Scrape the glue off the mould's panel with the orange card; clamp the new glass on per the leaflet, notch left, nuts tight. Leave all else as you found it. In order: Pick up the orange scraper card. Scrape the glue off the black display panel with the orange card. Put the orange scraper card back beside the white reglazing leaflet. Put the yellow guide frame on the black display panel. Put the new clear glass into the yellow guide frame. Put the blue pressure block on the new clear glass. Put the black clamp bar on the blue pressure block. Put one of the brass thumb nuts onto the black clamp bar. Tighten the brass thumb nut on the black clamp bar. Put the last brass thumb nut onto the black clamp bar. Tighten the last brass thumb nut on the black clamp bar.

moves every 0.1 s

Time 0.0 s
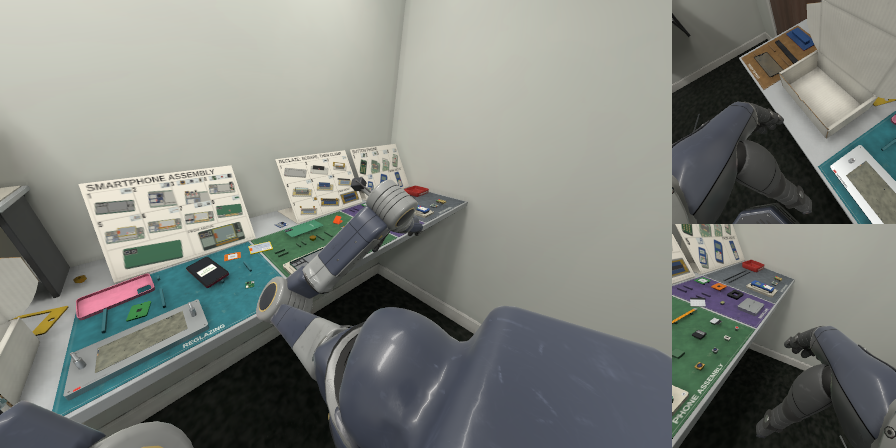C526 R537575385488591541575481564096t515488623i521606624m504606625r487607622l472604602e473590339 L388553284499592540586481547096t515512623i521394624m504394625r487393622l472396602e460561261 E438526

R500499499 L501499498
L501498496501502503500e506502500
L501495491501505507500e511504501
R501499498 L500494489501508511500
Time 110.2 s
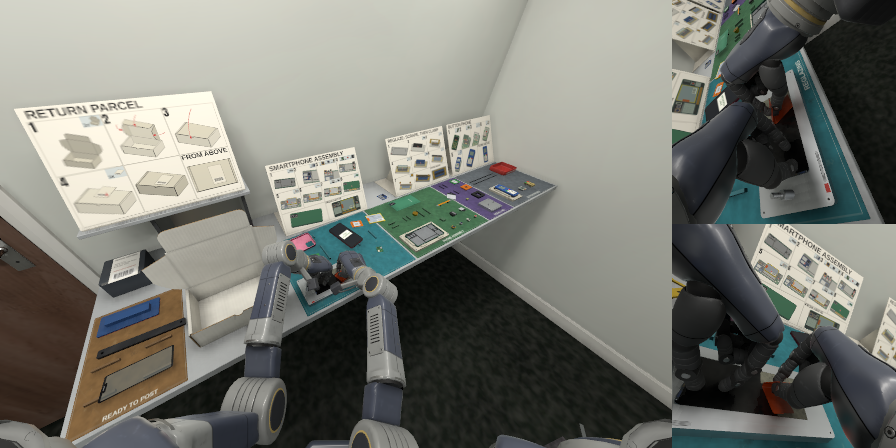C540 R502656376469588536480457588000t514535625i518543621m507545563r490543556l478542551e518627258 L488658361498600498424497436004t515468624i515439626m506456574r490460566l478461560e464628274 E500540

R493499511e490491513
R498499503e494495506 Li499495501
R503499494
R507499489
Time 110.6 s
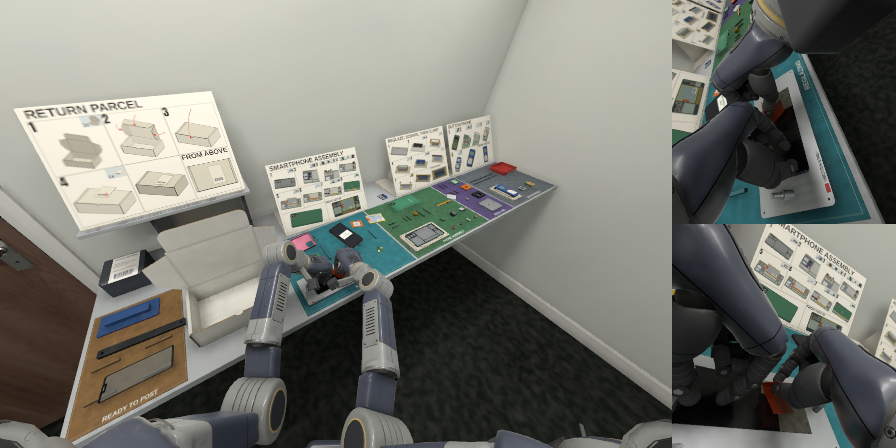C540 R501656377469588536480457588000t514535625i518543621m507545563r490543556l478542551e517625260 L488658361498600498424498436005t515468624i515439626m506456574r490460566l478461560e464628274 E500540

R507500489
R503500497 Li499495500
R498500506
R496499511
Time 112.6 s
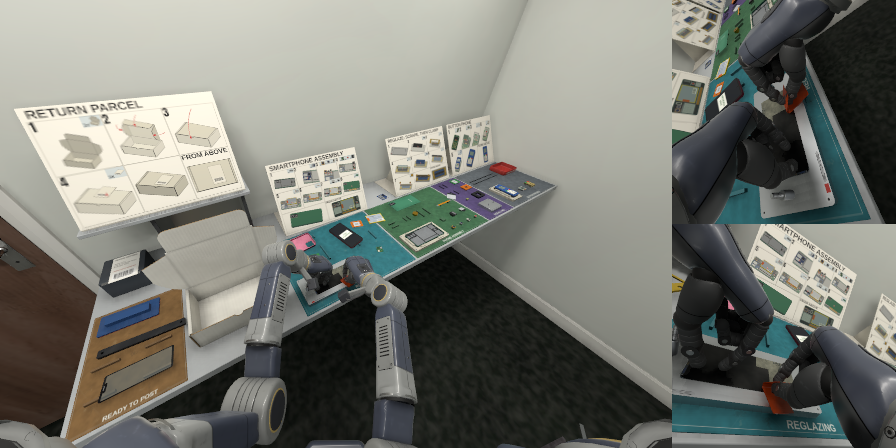C540 R508656369470588536481457588000t514535625i518543621m507545563r490543556l478542551e523630252 L488658361498600498424498436005t515468624i515439626m506456574r490460566l478461560e464628274 E500540

R497501504
R497502504
R498502503
R499502501
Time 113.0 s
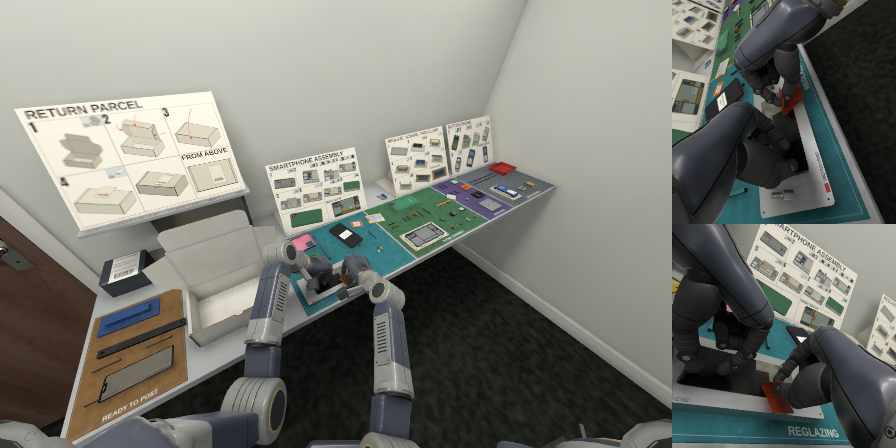C540 R507656371470588536481457588000t514535625i518543621m507545563r490543556l478542551e522630254 L488658361498600498424497436005t515468624i515438625m506456574r490460566l478461560e464628274 E500540

hold
Li500497501
hold
R499502500
R495502505
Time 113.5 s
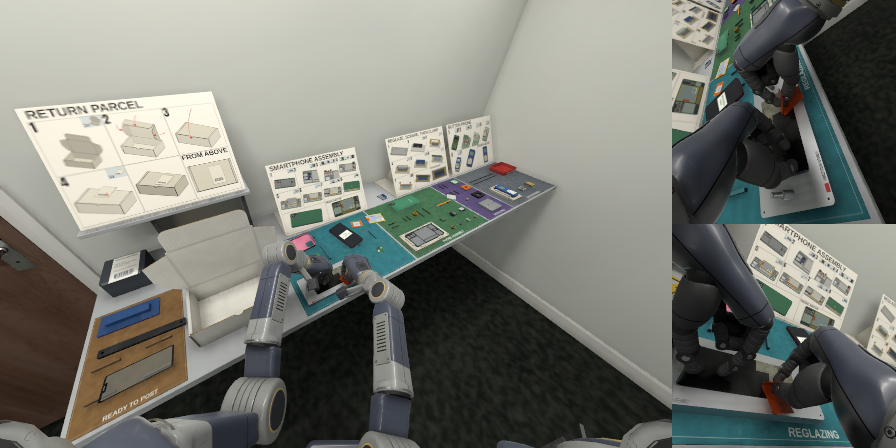C540 R507656372470588536481457588000t514535625i518543621m507545563r490543556l478542551e521629254 L488658361498600498424497436005t515468624i516438625m506456574r490460566l478461560e464628275 E500540

R491501511500499500500e489492513
R488501515
R488501515500499500500
R490501512
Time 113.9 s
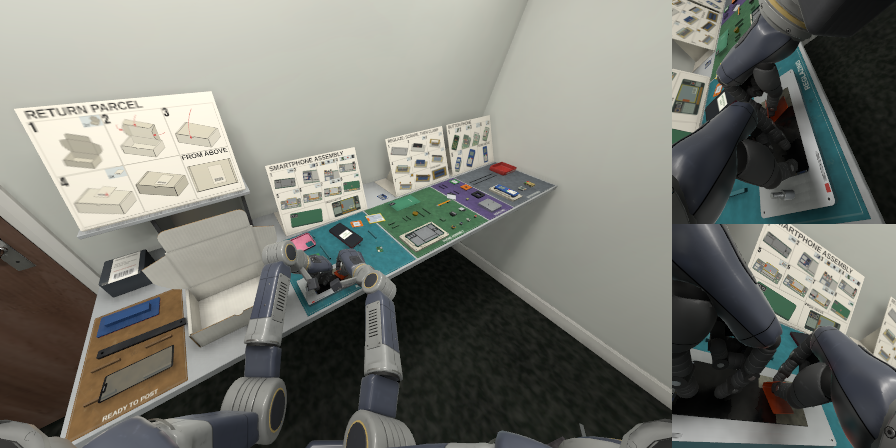C540 R502656378469588536480457588000t514535625i518543621m507545563r490543556l478542551e517626260 L488658361498600498424498436005t515468624i516438625m506456574r490460566l478461560e464628274 E500540

R494501507 Li499498501
R499501498
R504501490
R506501488t505521493 Li499497500
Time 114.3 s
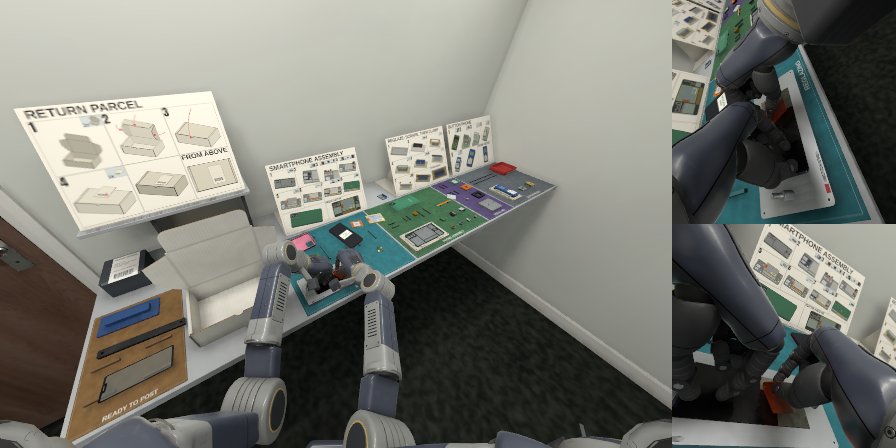C540 R502656377469588536480457588000t514536625i518543621m507545563r490543556l478542551e517626260 L488658361498600498423498436005t515468624i515439626m506456574r490460566l478461560e464628274 E500540

R505501491
R500501500
R495501508
R494501510
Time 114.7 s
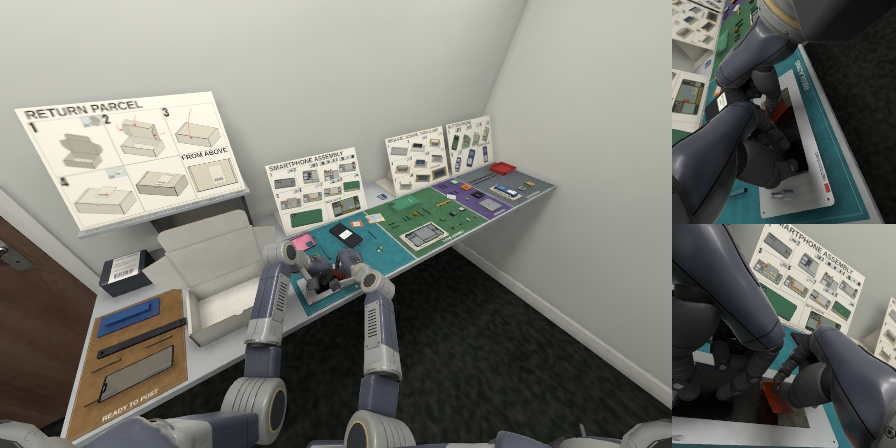C540 R502656378469588536480457588000t514536625i518543621m507545563r490543556l478542551e517626260 L488658361498600498424497436005t515468624i515438625m506456574r490460566l478461560e464628275 E500540

R497501507
R503501497
R510501487 Li499498501
R514501481
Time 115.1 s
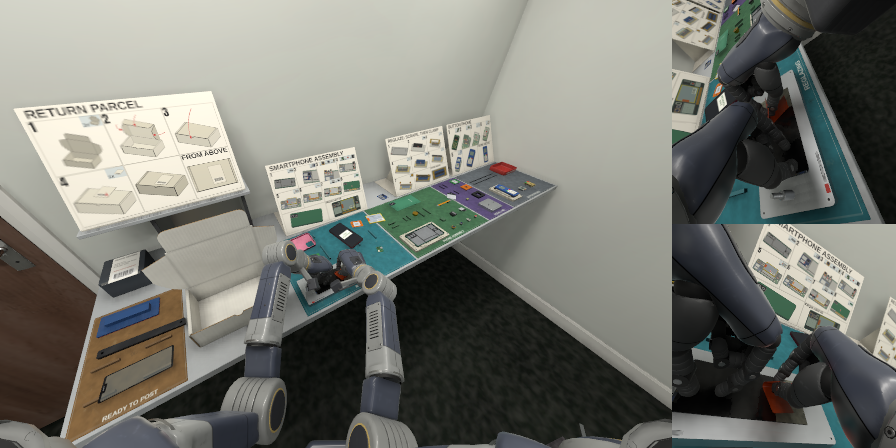C540 R504656376469588536480457588000t514536625i518544621m507545563r490543556l478542551e518627259 L488658361498600498423498436005t515468624i515439625m506456574r490460566l478461560e464628274 E500540

R515501479500501500500e509509482
R512501483
R508501489500501500500
R502501501
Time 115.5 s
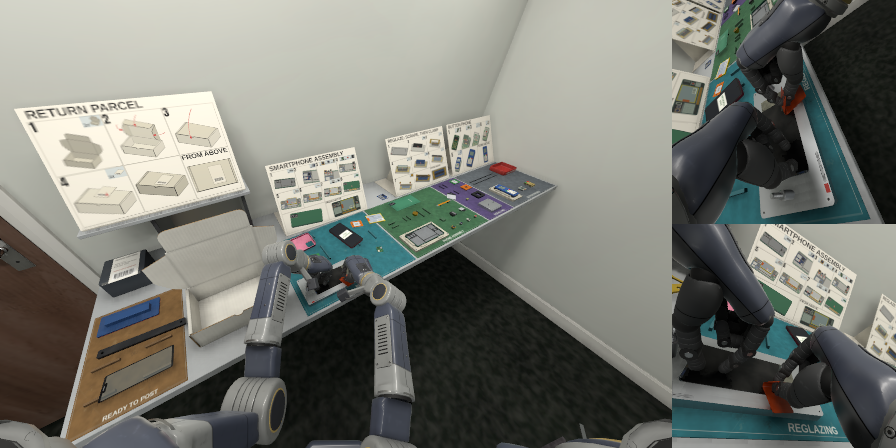C540 R508656370470588537481457588000t514536625i518544621m507545563r490543556l478542551e521630253 L488658361498600498424498436005t515468624i515438626m506456574r490460566l478461560e464628275 E500540

R495501512499501500500
R491501520
R489501522500501499500
R491501517
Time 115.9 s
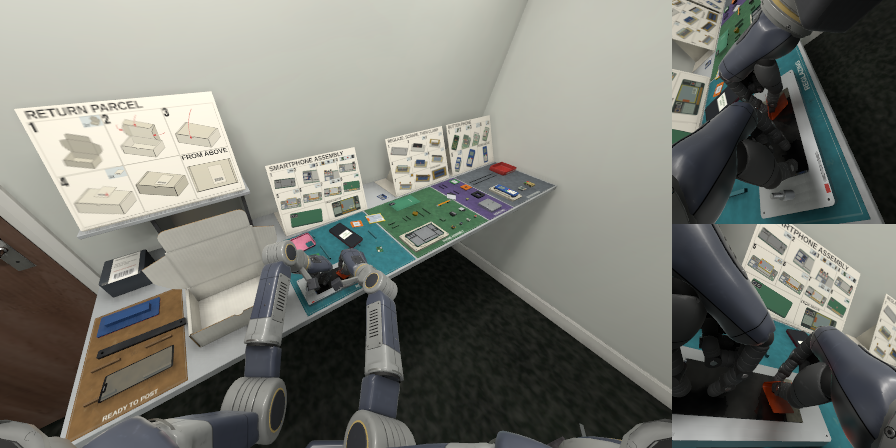C540 R504656379471588536482458589000t514536625i518544621m507545563r490543556l478542551e517626260 L488658361498600498424498436005t515468624i515439626m506456574r490460566l478461560e464628275 E500540

R495501510501501500500
R502501498 Li499498500
R508501488500501500500
R513501481
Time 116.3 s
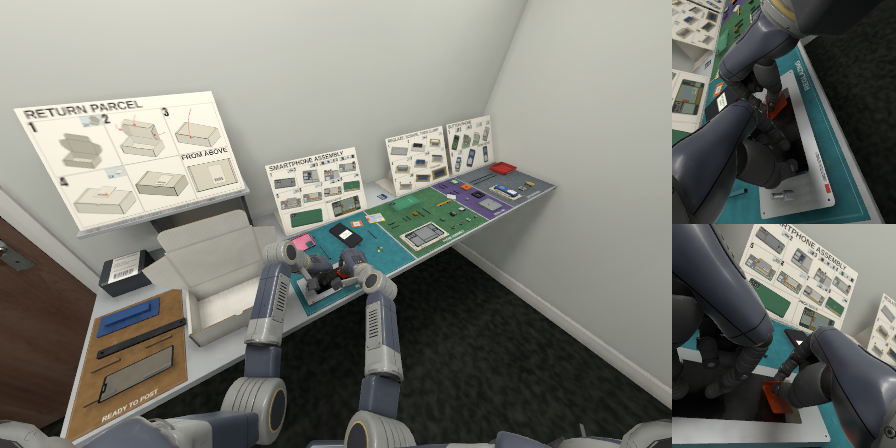C540 R506656377471588537483457589000t514536625i518544621m507545563r490543556l478542551e517626260 L488658361498600498423498436005t515468624i515439625m506456574r490460566l478461560e464628274 E500540

R514501478500501500500e508509481
R512501482
R508501488500501500500
R505501493
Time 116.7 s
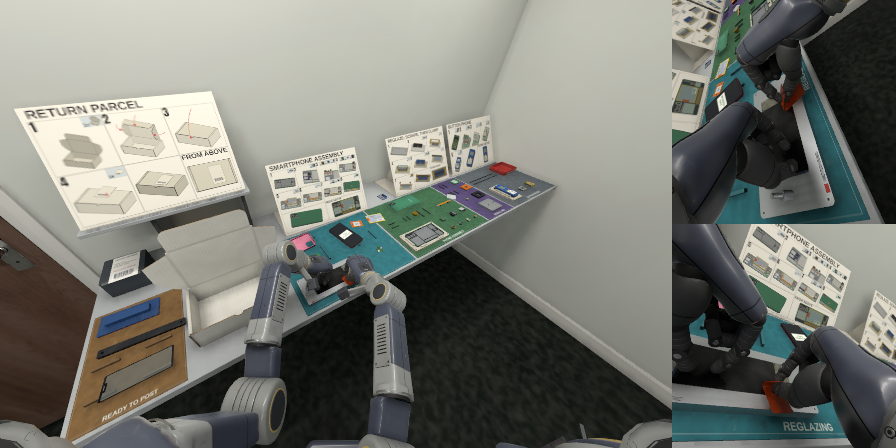C540 R510656371471588538485457589000t514536625i518544621m507545563r490543556l478542551e520629253 L488658361498600498424498436005t515468624i515438625m506456574r490460566l478461560e464628274 E500540

hold
hold
hold
R497501506
R493501515500501500500
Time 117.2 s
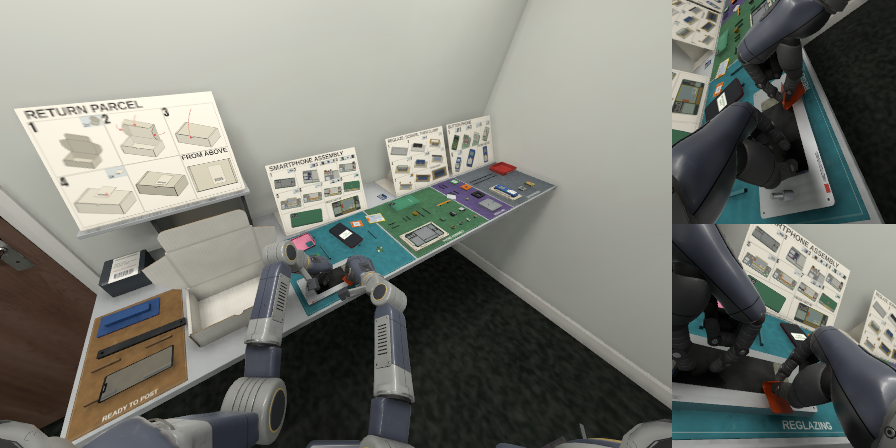C540 R510656372471588538485457589000t514536625i518544621m507545563r490543556l478542551e520629254 L488658361498600498424497436005t515468624i515438625m506456574r490460566l478461560e464628275 E500540

R490502520
R490502521500501500500
R492501517
R495501511500501500500
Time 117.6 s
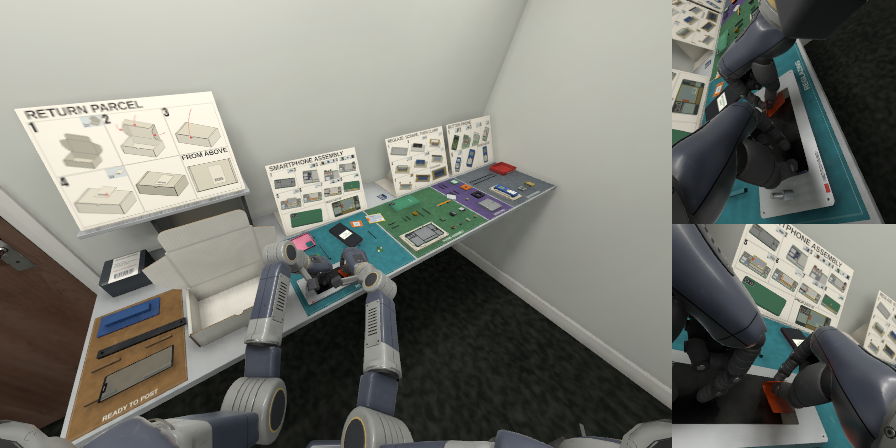C540 R506656380472588538486457589000t514536625i518544621m507545563r490543556l478542551e516625262 L488658361498600498424498436005t515468624i515438625m506456574r490460566l478461560e464628275 E500540

R501501499
R508501487500501500500
R514502480500502500500
R515502478e508509480
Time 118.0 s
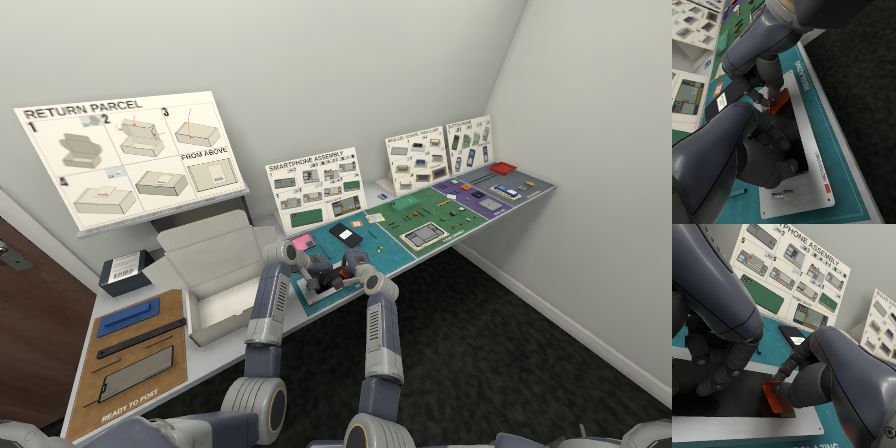C540 R508656377472588539488457590000t514536625i518544622m507545563r490543556l478542551e518627258 L488658361498600498423498436005t515468624i515439625m506456574r490460566l478461560e464628274 E500540

R512501481e507507484
R508501488e506505490
R501501501
R494501512500501499500
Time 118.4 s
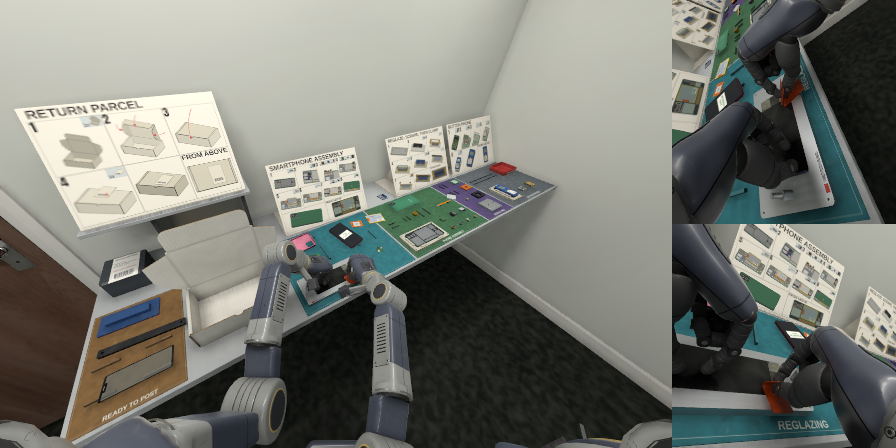C540 R511656373472588539488457590000t514536625i518544622m507545563r490543556l478542551e519628254 L488658361498600498424497436005t515468624i515438625m506456574r490460566l478461560e464628275 E500540

R490502519
R488502521 Li499499501
R490501517
R494501510
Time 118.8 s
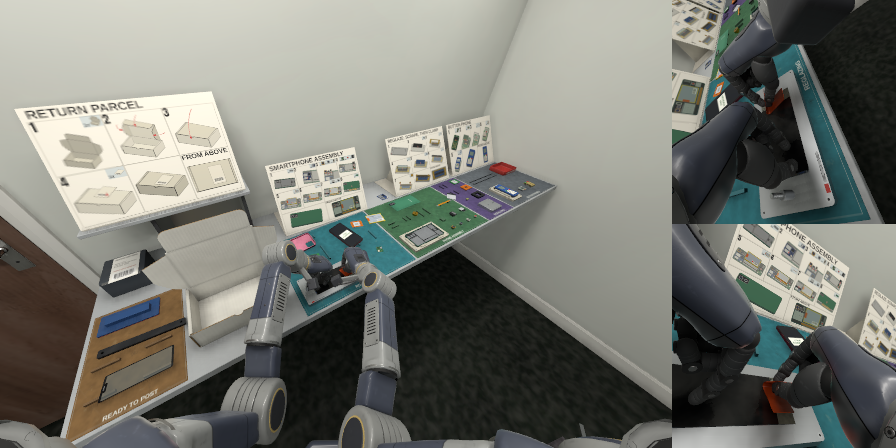C540 R507656381474588539489457590000t513536625i518544622m507545563r490543556l478542551e515624262 L488658361498600498424498436005t515468624i515439626m506456574r490460566l478461560e464628275 E500540

R501501498500500500500
R508501487
R512502480
R513502477
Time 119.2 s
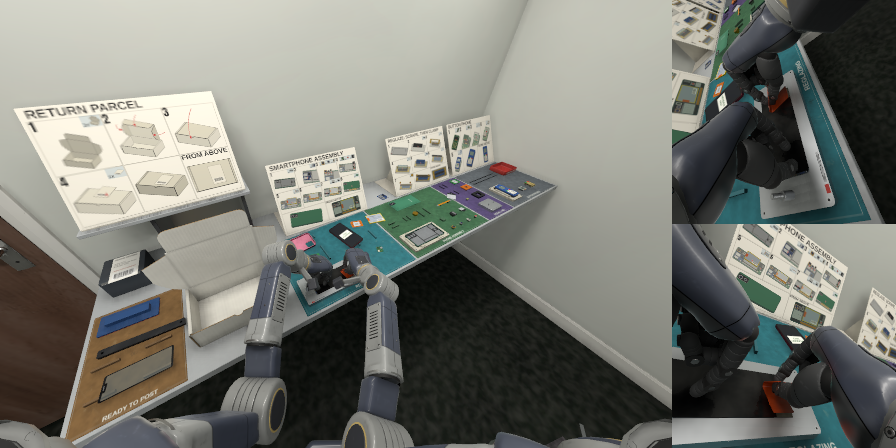C540 R509656377474588539489457590000t514536625i518544622m507545563r490543556l478542551e517626258 L488658361498600498423498436005t515468624i515439626m506456574r490460566l478461560e464628274 E500540

R511501481
R508501488 Li499498500
R500502500
R493501511e489492513
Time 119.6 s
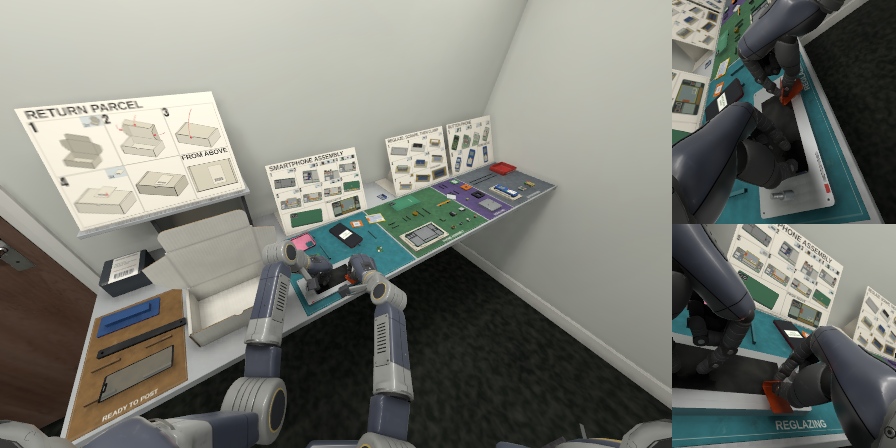C540 R512656373473588539489457590000t513536625i518544622m507545563r490543556l478542551e520629254 L488658361498600498424498436005t515468624i515439626m506456574r490460566l478461560e464628275 E500540

R489502518 Li500498500
R487502521
R490501517
R493501510
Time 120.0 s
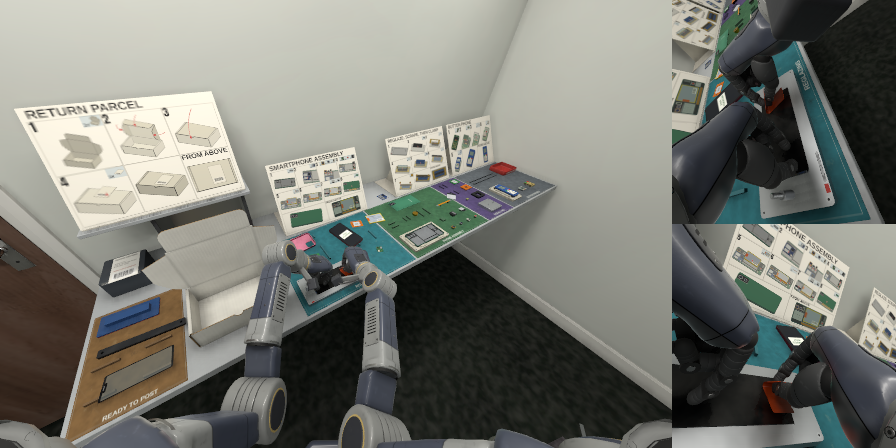C540 R507656381473588538489458590000t513536625i518544622m507545563r490543556l478542551e515624262 L488658361498600498424498436005t515468624i516439625m506456574r490460566l478461560e464628275 E500540

R500501498 Li499498500
R507501486
R512502479
R513502477
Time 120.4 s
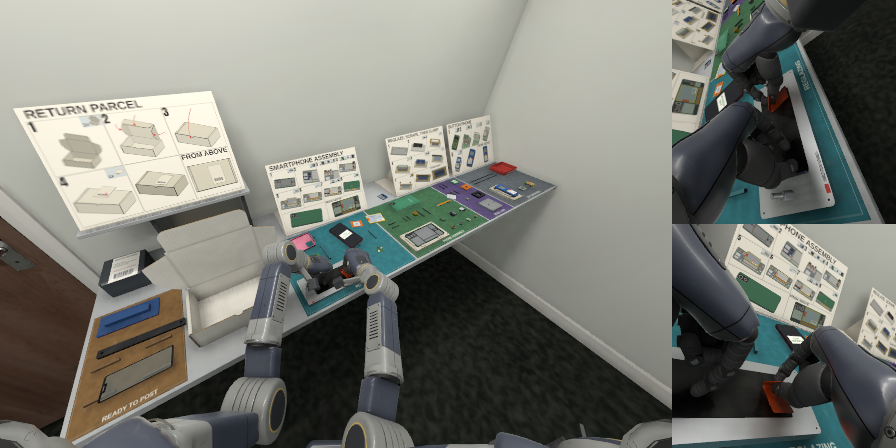C540 R509656377474588539489457590000t514536625i518544622m507545563r490543556l478542551e517626258 L488658361498600498423497436005t515468624i515439625m506456574r490460566l478461560e464628274 E500540

R510501481
R507500486
R505496492e500501495
R504490495
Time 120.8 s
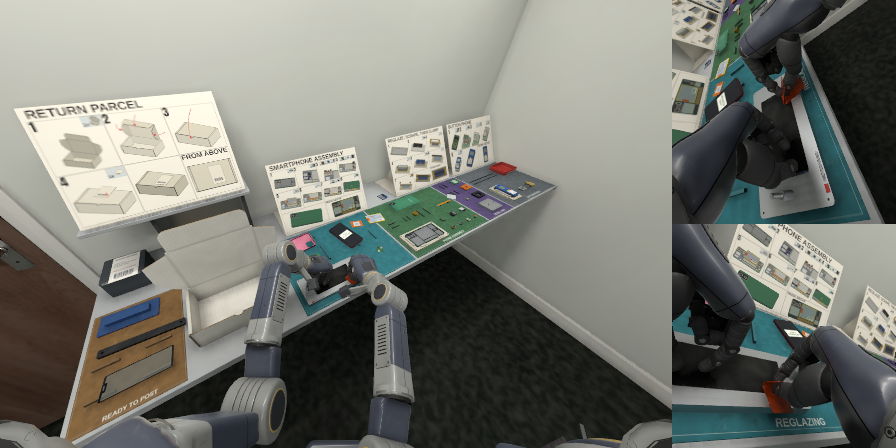C540 R513656372474588539489457590000t513536625i518544622m507545563r490543556l478542551e520629253 L488658361498600498424497436005t515468624i515438625m506456574r490460566l478461560e464628274 E500540

R507484494
R513483491 Li499498501
R517483488
R517484488
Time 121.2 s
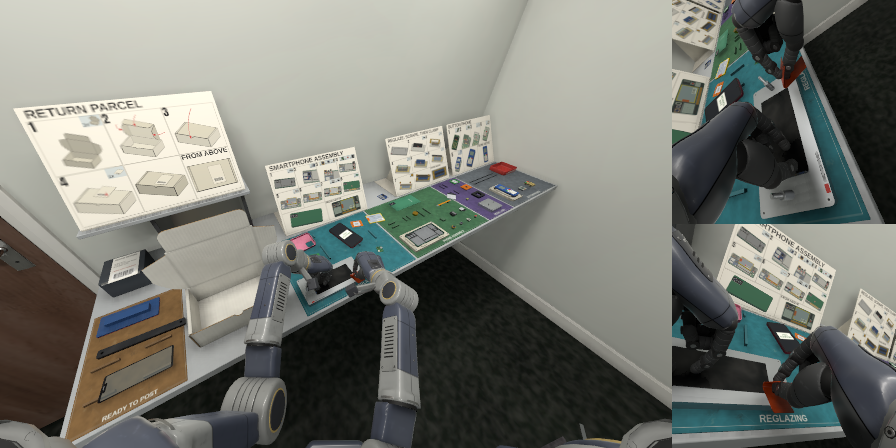C540 R518649368474588539489457590000t513536625i518544622m507545563r490543556l478542551e521630251 L488658361498600498423497436005t515468624i515439625m506456574r490460566l478461560e464628274 E500540

R511491492
hold
hold
R500499500
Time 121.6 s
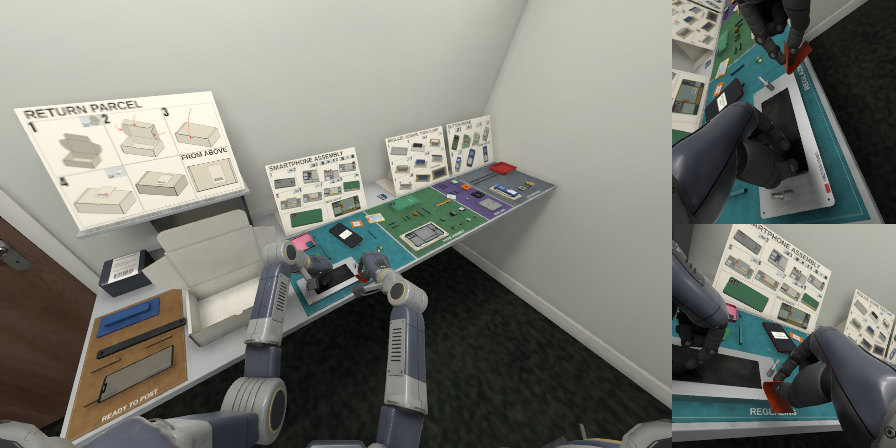C540 R520647366474588539489457590000t513536625i518544622m507545563r490543556l478542551e523631250 L488658361498600498424497436005t515468624i515439625m506456574r490460566l478461560e464628274 E500540

R501497501
R506487507500498500500 L500499499
R511476514500496500500 L500494499i499498501
R516466520500494500500e487482544 L500486499
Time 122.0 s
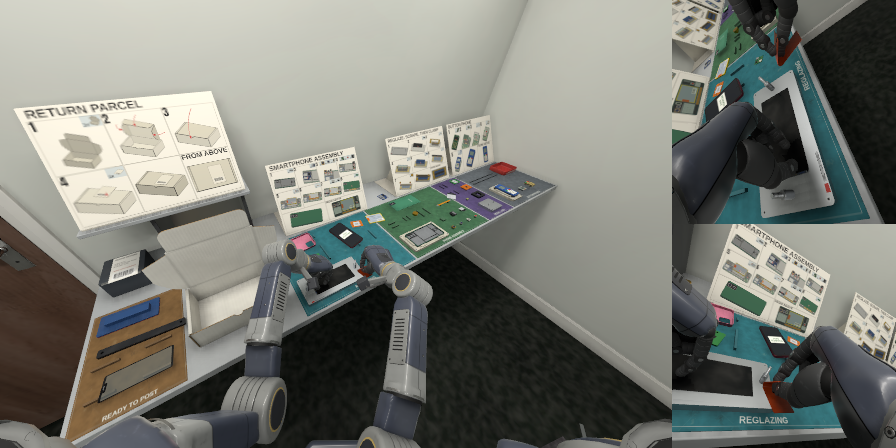C540 R523641370472588538486458589000t513536625i518544622m507545563r490543556l478542551e520628257 L488657361498600498424497436006t515468624i515437626m506456574r490460566l478461560e464628275 E500540

R520460522500493500500e490477552 L498477498i500501500
R522456521501492500500e499474554 L491464494503499497500i500502499e503498503
R524456519501491500500e507472553 L482455489506498493500e500501498
R525456517500490500500e513470553 L472457482509497490500
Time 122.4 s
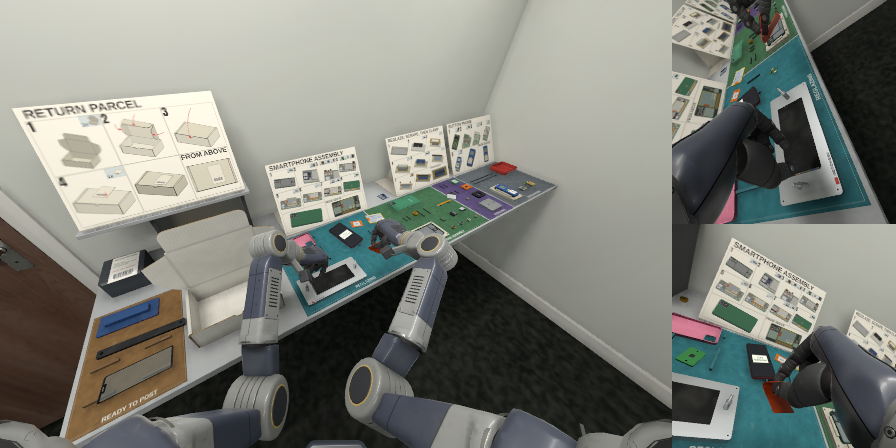C540 R532623379468588534475457587000t513536625i518544622m507545563r490543556l478542551e519618279 L484643358503600503425504434005t515468624i515439625m506456574r490460566l478461560e464627274 E500540

R526456515500489500500e519468550 L464463479510497487500
R528457509501487500500e526467546 L461471477511496486500
R530461501501485500500 L460477477512496486500
R528475486500485500500 L460484476513496487500
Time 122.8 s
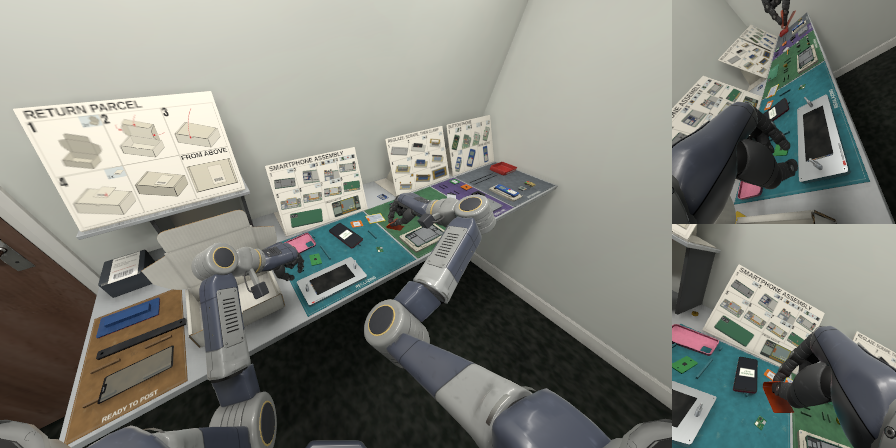C540 R544605383462588528459457580000t513536625i518544622m507545563r490543556l478542551e530604299 L469629350522595520432530433005t515468624i515439625m506456574r490460566l478461560e459632266 E500540

R521492473500485500500 L459490475513496487500
R503513469500490501500 L459494475513497487500
R485529471500497501500 L458496476513497487500
R469534479499503500500e473529466 L458498476513496487500
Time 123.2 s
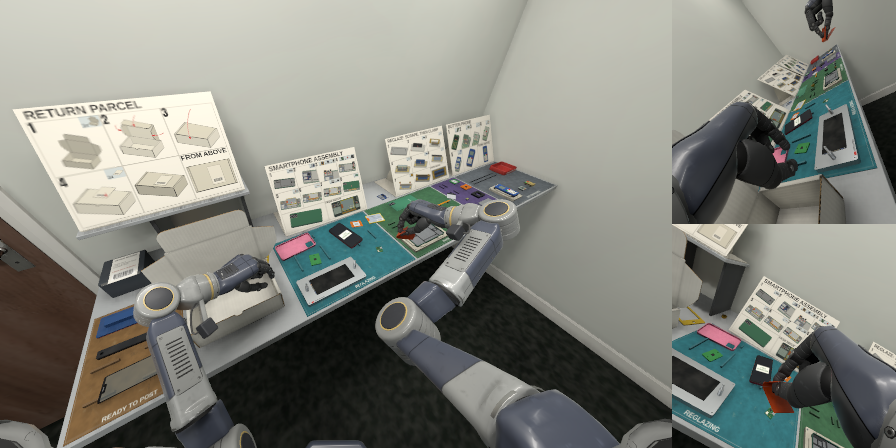C540 R546609371458588522448457574000t513536625i518544622m507545563r490543556l478542551e532608297 L451625341537584540443555438005t515468624i515439625m506456574r490460566l478461560e453636254 E500540

R460531486499507500500e468526461 L459499477514496487500
R455527491499510500500e469524455 L461499477514496488500
R456522493500511500500e474521454 L465497478514496489500
R464515494500509500500e482515461 L473495483511497491500
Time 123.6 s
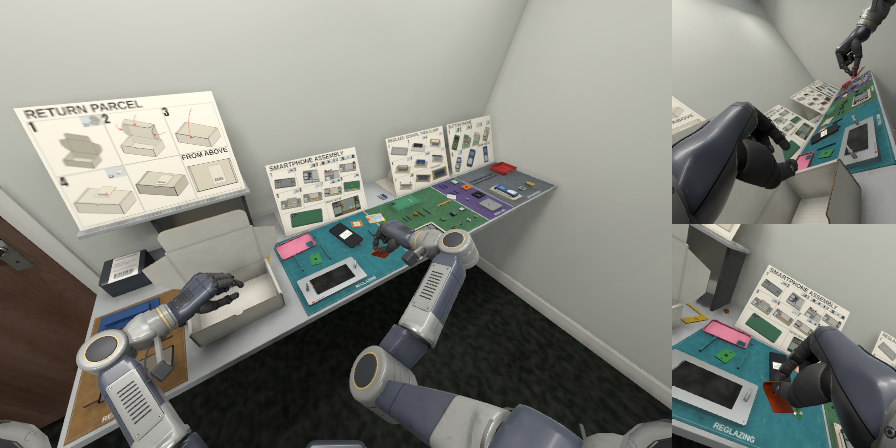C540 R528621367462588527458457580000t513536625i518544622m507545563r490543556l478542551e520619279 L435623332548565559459576449005t515468624i515439625m506456574r490460566l478461560e452637246 E500540

R474510495500506500500e489509472 L481495488508498494500
R486505497500503500500e494504485 L491497494504499497500
L498499498501500499500
hold
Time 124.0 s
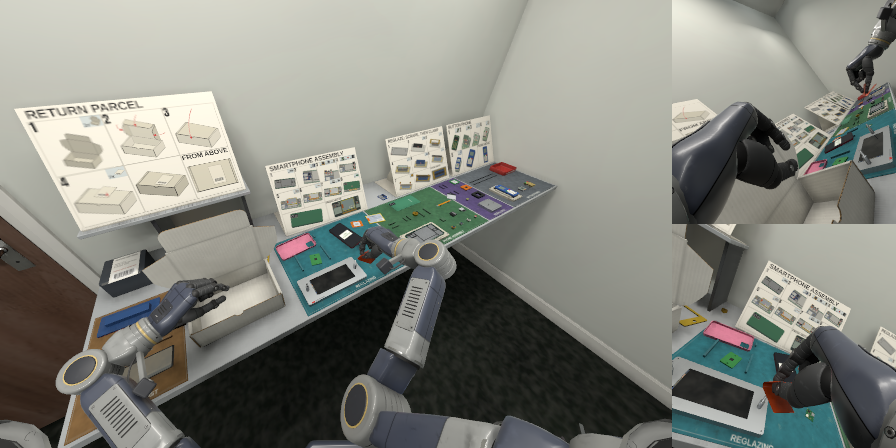C540 R521624367464588529463458583000t513536625i518544622m507545563r490543556l478542551e517621271 L430622329550557565465582455005t515468624i515439625m506456574r490460566l478461560e452637247 E500540

hold
hold
hold
L502500499
L503500499
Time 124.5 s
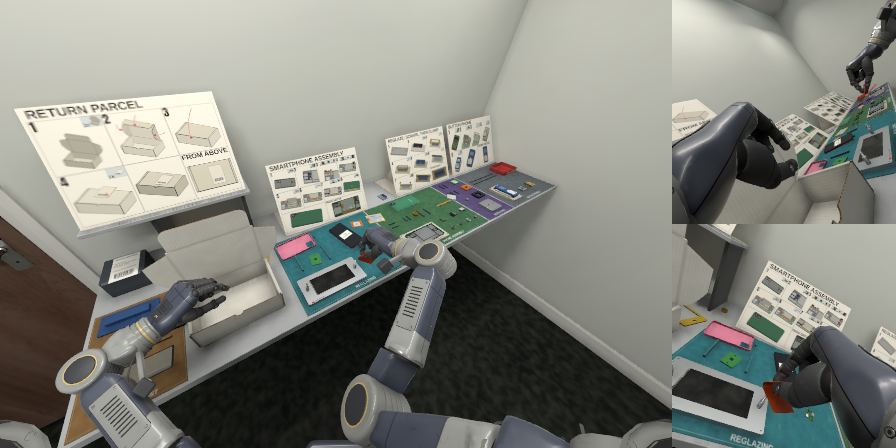C540 R521624366463588529463458583000t513536625i518544622m507545563r490543556l478542551e517621271 L430622329550558564465582455005t515468624i515439625m506456574r490460566l478461560e452637246 E500540

hold
hold
hold
B501498501
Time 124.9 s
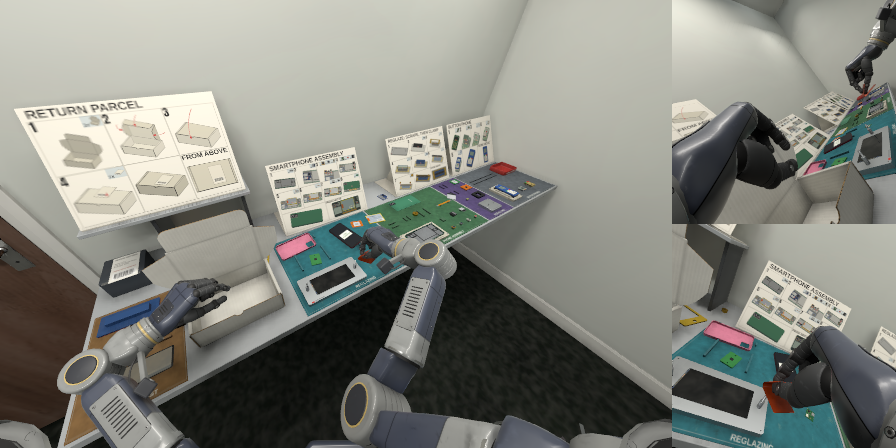C540 R521624366463588529463458583000t513536625i518544622m507545563r490543556l478542551e517621271 L430622329550558564465582455005t515468624i515439625m506456574r490460566l478461560e452637246 E500540

B503493504
B505486509
B508478513
B511471517
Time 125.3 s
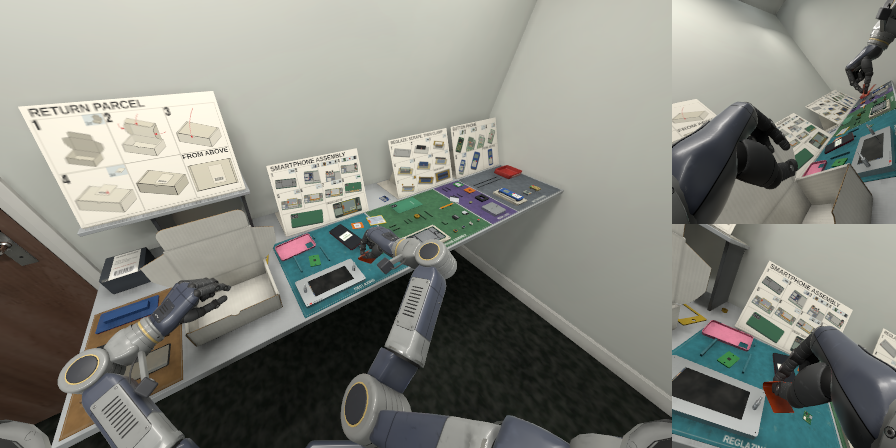C540 R521624367464589529463458583000t513536625i518544622m507545563r490543556l478542551e517621271 L431622329551557564465582455005t515468624i515439625m506456574r490460566l478461560e452637246 E500540

B514465521
R502500500 L502499500 B517459526
B519453529
B521448532
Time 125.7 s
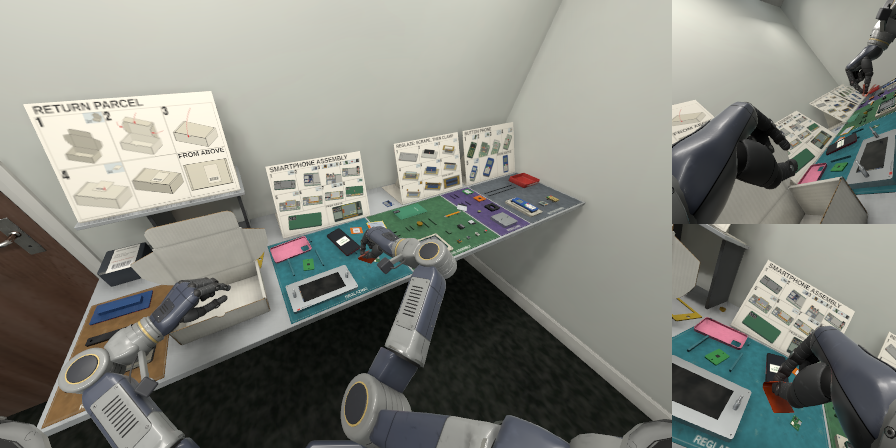C540 R521624367464589529463458583000t513536625i518544622m507545563r490543556l478542551e515621270 L431622330550558564465582455005t515468624i515439625m506456574r490460566l478461560e450637246 E500540

B523444534
B524441537
B525438538
B527436539
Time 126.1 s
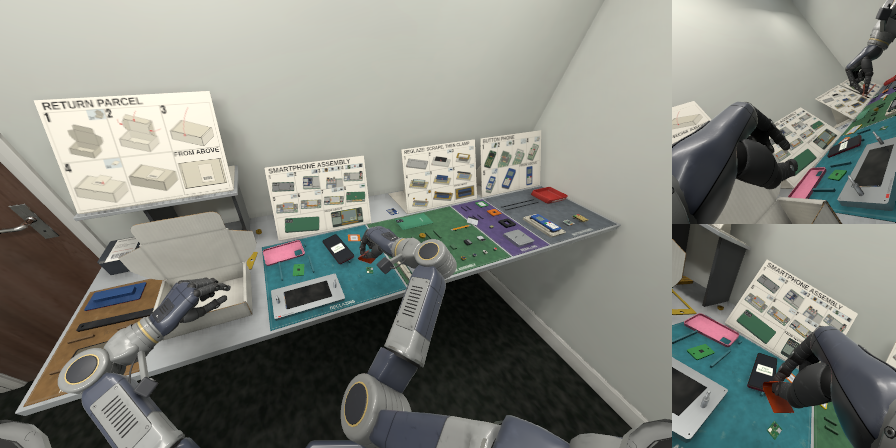C540 R521624367463588529463458583000t513536625i518544622m507545563r490543556l478542551e514621270 L430622330550557564465582455005t515468624i515439625m506456574r490460566l478461560e449637246 E500540

B527435540
B527435540
B527436540
B526438539
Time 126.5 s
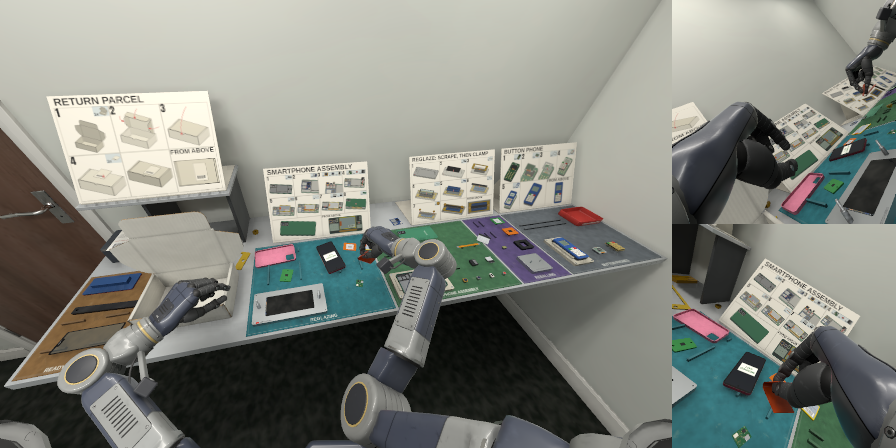C540 R520624367463588529463458583000t513536625i518544622m507545563r490543556l478542551e514621270 L430622329550558564465582455005t515468624i515439625m506456574r490460566l478461560e448637246 E500540

B525440537
B524443535
B522446533
B519451530
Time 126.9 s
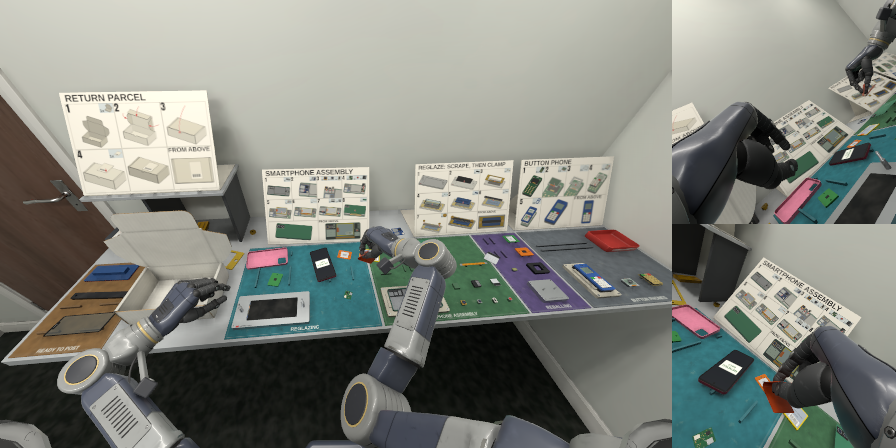C540 R520624366463588529463458583000t513536625i518544622m507545563r490543556l478542551e514621270 L430622329550558564465582455005t515468624i515439625m506456574r490460566l478461560e449637245 E500540

B517457527
B515463523
B512469519
B510476515
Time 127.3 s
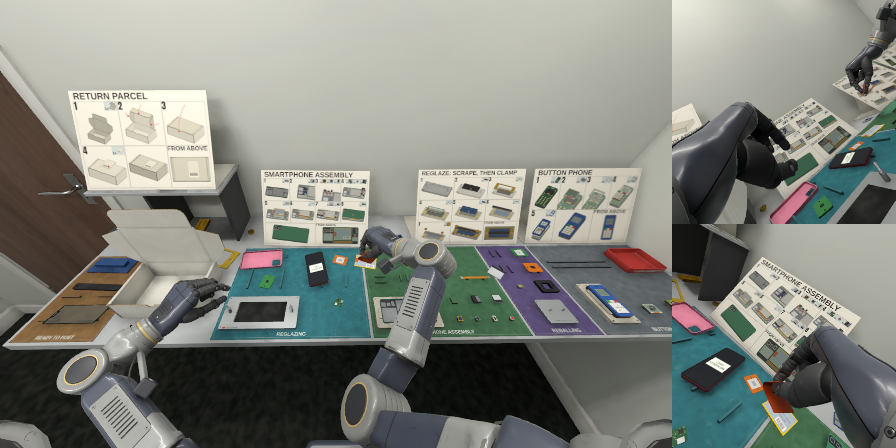C540 R520624366463588529463458583000t513536625i518544622m507545563r490543556l478542551e515621270 L430622329550558564464582455005t515468624i515439625m506456574r490460566l478461560e450637245 E500540

B507483511
B504490506
B501495502
B499494503
